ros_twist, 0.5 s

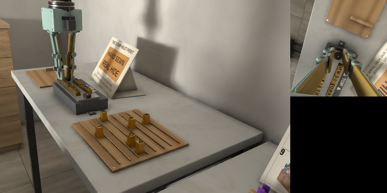R 765 459 68, -1 0 -100, 97 23 -1, 25. Camera 450 -512 369, 55 75 -36, 82 -57 6

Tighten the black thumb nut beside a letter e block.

twist: {linear: {x: 0.015, y: -0.003, z: 0.001}, angular: {x: -0.01, y: -0.01, z: -1.56}}
gripper: {position: 0.000}
